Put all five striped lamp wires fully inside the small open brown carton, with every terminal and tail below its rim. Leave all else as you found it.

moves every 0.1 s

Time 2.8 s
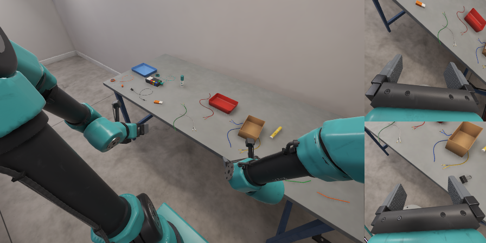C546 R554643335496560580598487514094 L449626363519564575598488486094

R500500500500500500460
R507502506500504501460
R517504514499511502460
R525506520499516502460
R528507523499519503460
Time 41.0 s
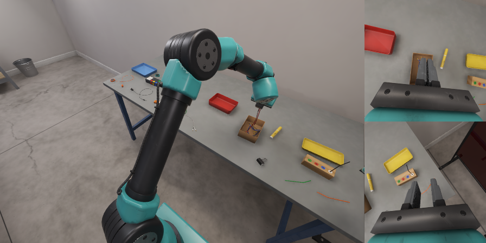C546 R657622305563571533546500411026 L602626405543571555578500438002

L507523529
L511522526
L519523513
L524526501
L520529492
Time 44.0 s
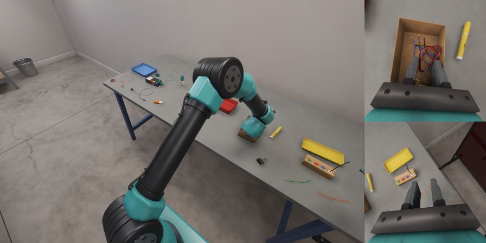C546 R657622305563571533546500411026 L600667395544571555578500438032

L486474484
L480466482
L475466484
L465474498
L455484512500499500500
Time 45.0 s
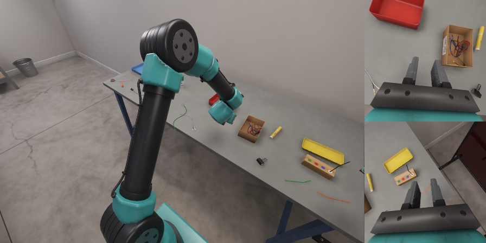C546 R657622305563571533546500411026 L559648403543570557580500440032

L450498525
L451500525
L450501525500499500500
L451504525500498501500
L451505524500498501500
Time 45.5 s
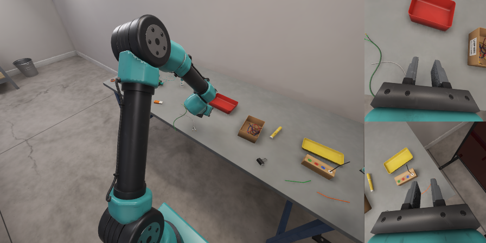C546 R657622306563571533546500411026 L534649416541570558581500442032

L451506525
L451506525500499500500
L451508524500498500500
L452508524
L456507522500498500500
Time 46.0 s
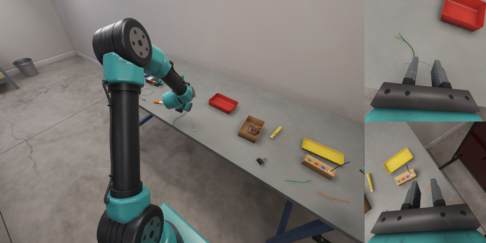C546 R657622305563571533546500411026 L508652429540571558582500443032

L464506518
L479504511
L493502504
hold
hold
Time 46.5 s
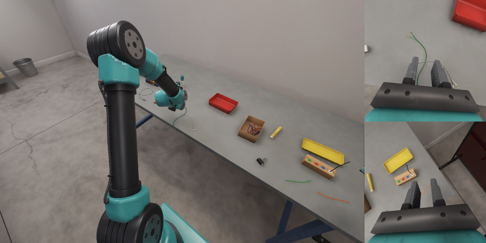C546 R657622305563571533546500411026 L497654434539571559583500444032

L502514502
L503528504
L503534504
L503531503
L502526502
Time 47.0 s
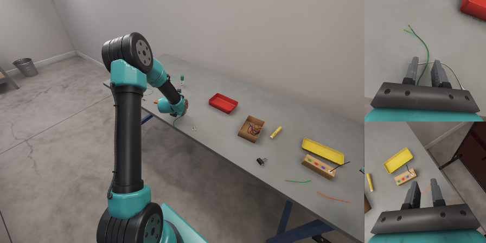C546 R657622305563571533546500411026 L499668436539571559583500444032

L500521501
L499514500
L500510500
hold
hold
L501501500500500500474
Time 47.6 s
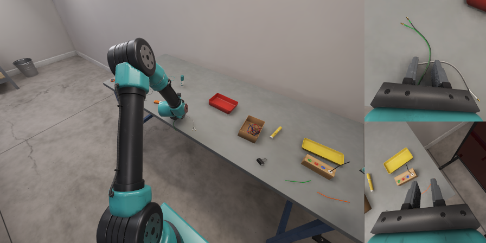C546 R657622306563571533546500411026 L499674436539571559583500444032

L501500500
hold
L500500500
hold
hold
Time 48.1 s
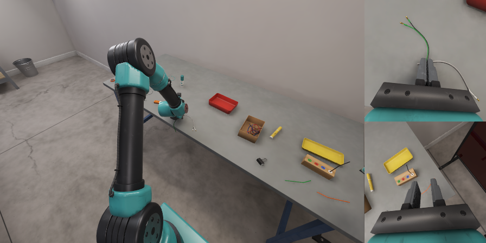C546 R657622305563571533546500411026 L499674436539571559583500444002

hold
L500497500
L500493500
L501486500
L502479500
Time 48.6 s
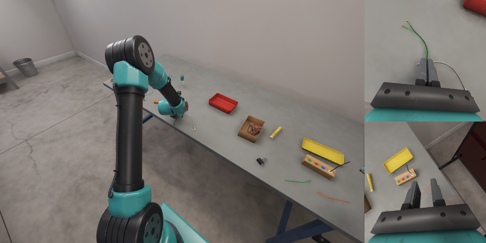C546 R657622305563571533546500411026 L499670436539571559583500444002

L505471499
L508466497
L510463497
L509466498
L507479499
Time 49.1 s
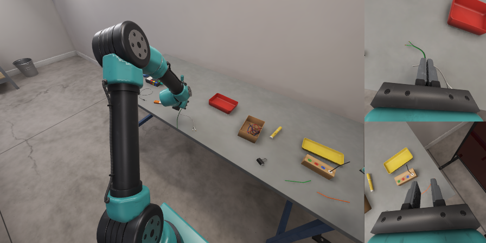C546 R657622306563571533546500411026 L503653435539571559583500445002

hold
hold
L500500500
hold
hold
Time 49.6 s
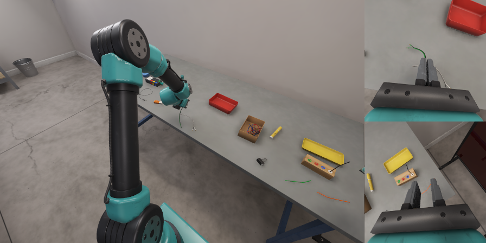C546 R657622305563571533546500411026 L504651435539571559583500444002

L506489499502500499500
L513477497505499499500
L522467494507499498500
L530464493507499498500
L539468490507500498500
